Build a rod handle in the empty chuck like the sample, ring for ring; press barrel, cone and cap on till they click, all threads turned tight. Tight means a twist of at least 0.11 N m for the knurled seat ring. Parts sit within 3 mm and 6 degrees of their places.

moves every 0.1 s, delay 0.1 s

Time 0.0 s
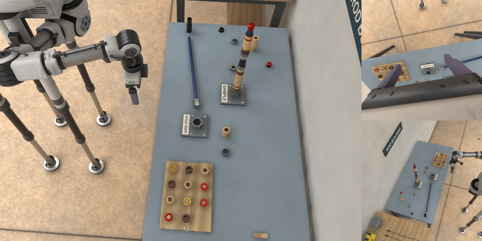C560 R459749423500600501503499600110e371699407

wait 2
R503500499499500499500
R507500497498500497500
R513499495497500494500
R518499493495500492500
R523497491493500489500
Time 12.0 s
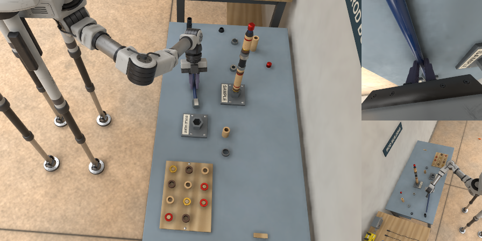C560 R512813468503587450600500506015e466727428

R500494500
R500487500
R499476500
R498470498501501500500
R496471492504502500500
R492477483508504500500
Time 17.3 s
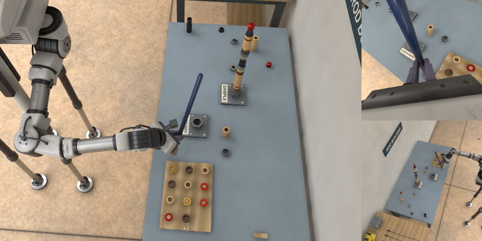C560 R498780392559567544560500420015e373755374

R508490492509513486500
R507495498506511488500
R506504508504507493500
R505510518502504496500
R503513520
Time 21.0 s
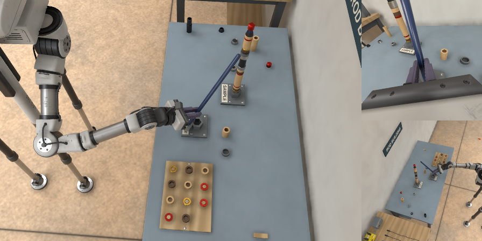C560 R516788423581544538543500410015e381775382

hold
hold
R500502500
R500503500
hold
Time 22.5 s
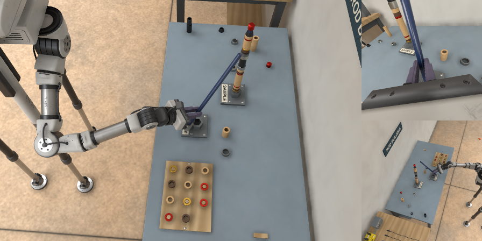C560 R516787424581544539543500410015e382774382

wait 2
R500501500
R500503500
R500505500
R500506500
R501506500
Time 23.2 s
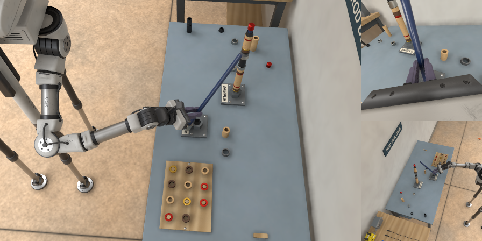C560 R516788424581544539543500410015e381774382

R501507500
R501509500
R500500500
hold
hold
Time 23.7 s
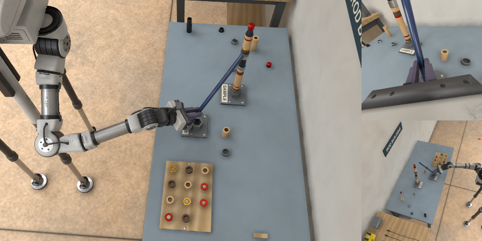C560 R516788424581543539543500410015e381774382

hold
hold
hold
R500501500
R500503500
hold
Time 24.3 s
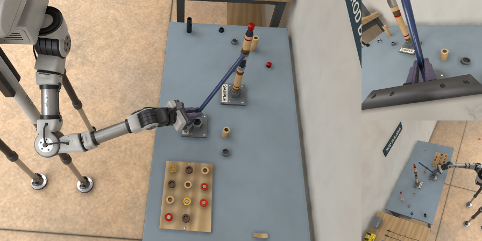C560 R516788424581543539543500410015e381775382

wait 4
R500500500
R499498501
R497497501
R496496501
R497498501
hold
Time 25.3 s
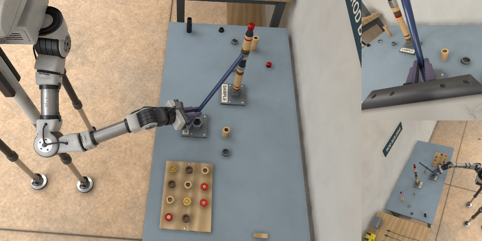C560 R515787424581544539543500410015e381774382

hold
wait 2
R500502500
R500504500
R500505499
R500505499
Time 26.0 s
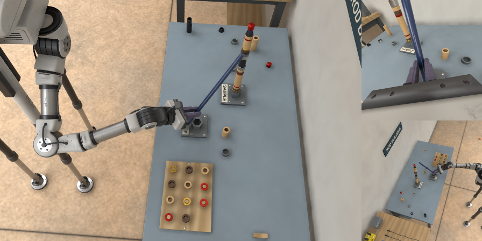C560 R515788424581543539543500410015e380775383

R499507499
R500510500
R500500500
R500500499
hold
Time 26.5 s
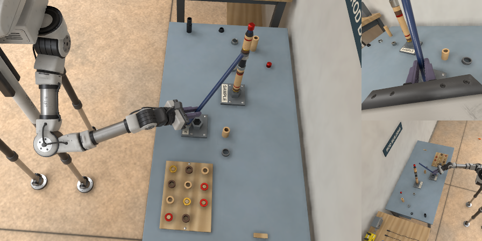C560 R515789424581544539543500410015e380775382

hold
hold
hold
R500501500
R499503500
hold
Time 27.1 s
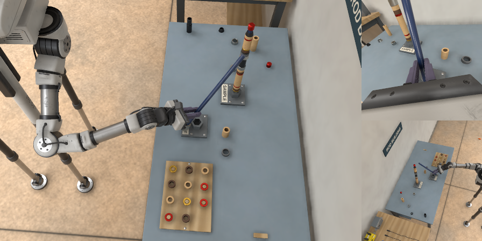C560 R515789424581544539543500410015e380775383

hold
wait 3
R501500499
R501497498
R502496495
R502497494
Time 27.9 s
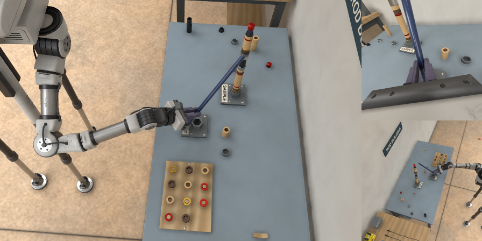C560 R515788423581544539543500410015e380774382

R502499496
hold
hold
hold
R500501500
R500503500
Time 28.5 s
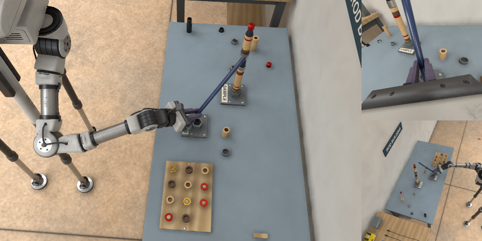C560 R516788422581544539543500410015e381774382

R500505500
R500505500
R500505500
R500508500
R500500500500500500500
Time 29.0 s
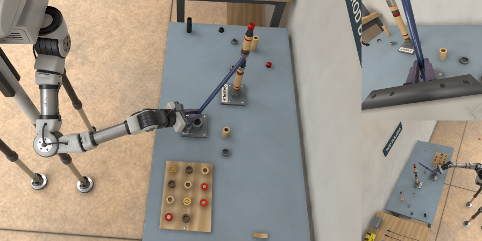C560 R516789422582543539543499410015e381775382

R500500499
hold
R500500500
hold
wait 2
R500501500
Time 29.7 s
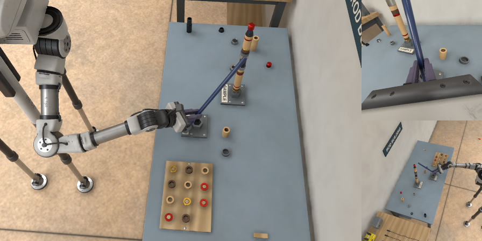C560 R516789422581543539543499410015e381774382

R500503500
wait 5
R499496500501500499500
R499489499502500497500
R498480499503500495500
R498476499503500494500
R498477500503500493500
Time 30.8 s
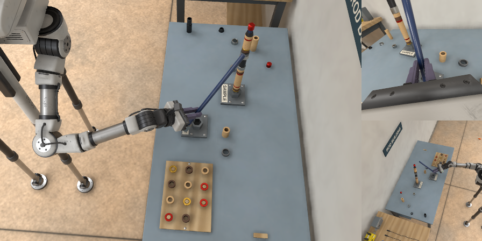C560 R515782422584536540543500410015e379775382

R499481500503500493500
R499487500504500492500
R500493500504500492500
R500497501504500492500
R501498501504500492500
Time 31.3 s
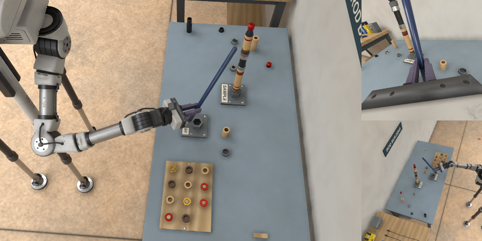C560 R515777422588522542543500410015e376780386

R501498501504500492500
R501498500504500492500
R500498501504500492500
R500497501504500492500
R500497501504500492500
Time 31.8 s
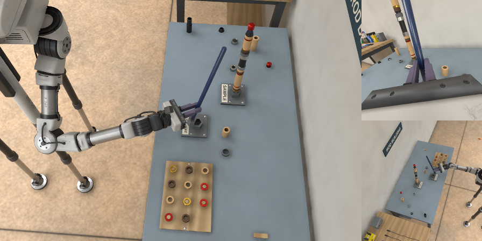C560 R516775423590507543543500410015e375789394

R500498500504500492500
R500498500504500492500
R501498501504500492500
R501498501504500492500
R501498501504500492500
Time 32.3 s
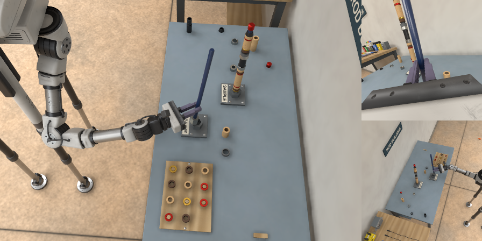C560 R516774423590492543543500410015e376800406

R500498501504500493500
R500499501504500494500
R500504500502500496500
R500508500
hold
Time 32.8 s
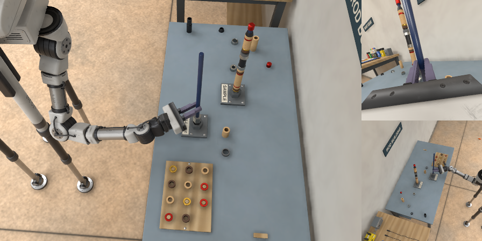C560 R516775423589482543543500410015e378807416

R500503501
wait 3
R500501500
R501503500
R501505500
R501506500
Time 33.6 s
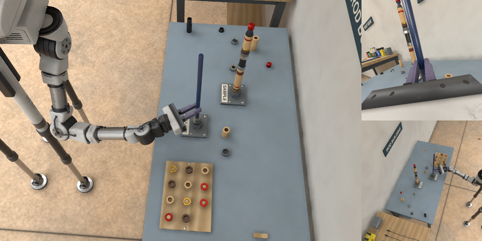C560 R516777423589482543543500410015e378807417

R500506500
R500506500
R500507500
R500500500500500500500
hold
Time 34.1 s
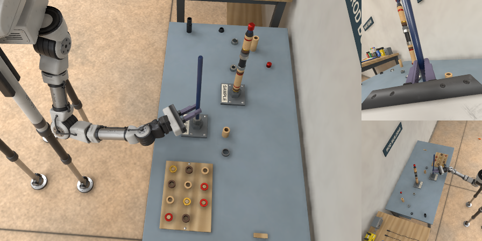C560 R516778424589481542543500410015e378808419

hold
hold
hold
hold
R500499500500501500500
R500498500500502500500
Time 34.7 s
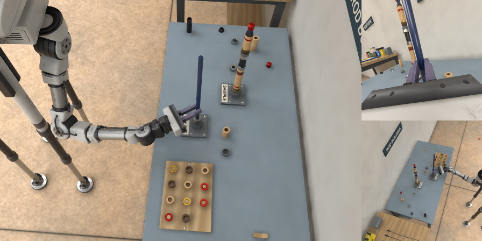C560 R516778424589482542543500409015e378808419

R500497500500503500500
R500498499500503500500
R500499500500503500500
R500500500500503500500
R500500500500503500500
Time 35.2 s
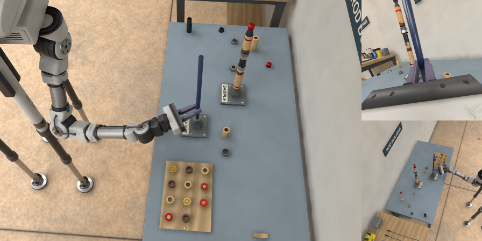C560 R516777423591482538538500408015e377808419

R500500500500503500500
R501500500500503500500
R500500500500503500500
R500500500500503500500
R500500500500503500500
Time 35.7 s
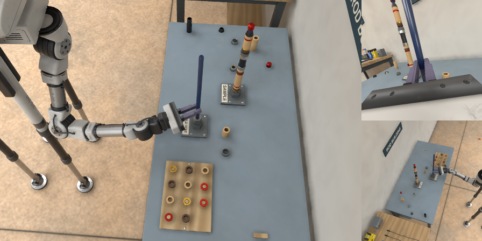C560 R516778423593482533533500406015e375808420

R500499500500504499500
R500500500500504499500
R500500500500503500500
R500500500500503500500
R500499500500503500500
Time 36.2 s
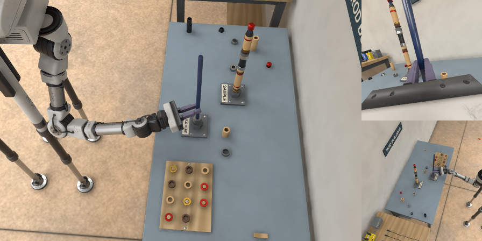C560 R517777423595482527528500404015e374808420

R500499500500503500500
hold
hold
hold
R500501500
R500503500
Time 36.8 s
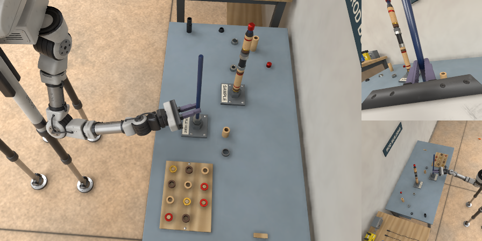C560 R517778423595482525525500403015e373808420

R500505500
R500506500
R500506500
R500505500
R500505500
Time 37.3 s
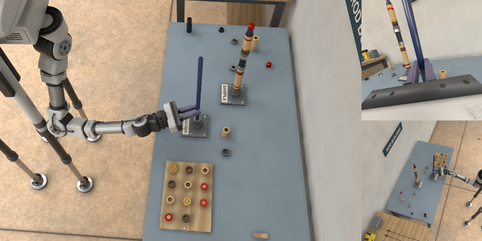C560 R517780423595482525525500403015e373809423

R500506500
R500506500
R500506500
R500505500
R500505500
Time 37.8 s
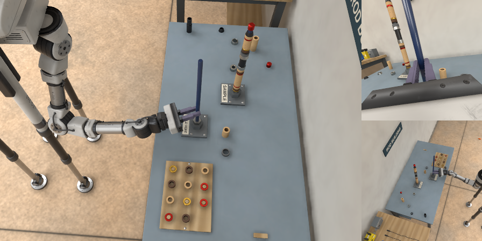C560 R517783423595482525525500403015e373810425

R500505500
R500506500
R500506500
R500500500500500500500
hold
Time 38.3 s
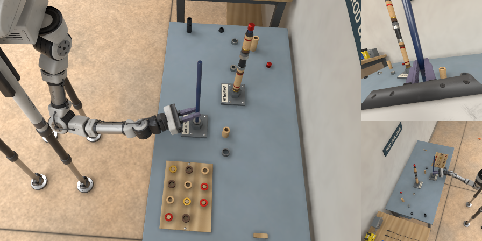C560 R517784423595481525525500403015e374811427

hold
hold
hold
hold
R500500500500500501530
hold
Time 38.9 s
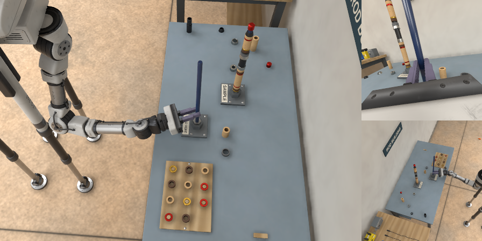C560 R517784423595482525525500403015e373811426

R500500501
hold
hold
hold
hold
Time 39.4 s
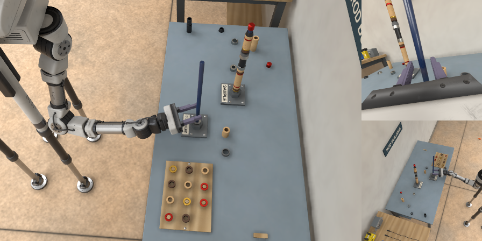C560 R517784423595482525525500403045e373810425

hold
hold
hold
hold
Re498496491
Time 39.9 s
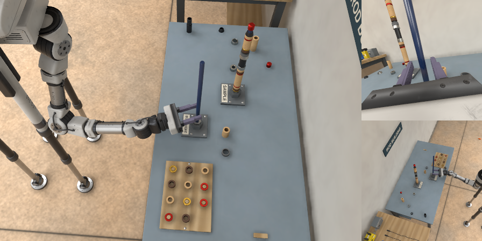C560 R517784423595482525525500403045e373810425

Re496492484
R499499499e494489479
R495495498499499502500e490484472
R488490496498499505500e484474459
R479483494497497509500e475455441
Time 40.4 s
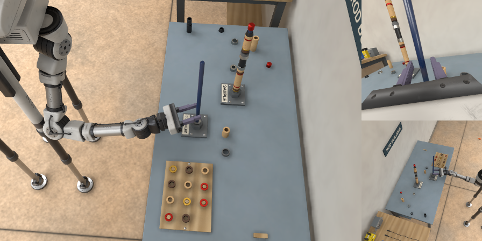C560 R514782423596486526526500403045e369803413

R473479492497496512500e472438432
R475482488496496514500e477434440
R482489485495496515500e485441455
R488498480495496516500e493450467
R492502476494496517500e498455473
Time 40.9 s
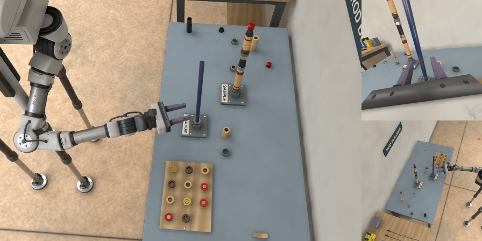C560 R504776416594511532532500405045e359774386

R493506473494496518500e502459477
R493508471493495518500e504463481
R491513465493494518500e505471486
R489517461492494517500
R488521456493493516500
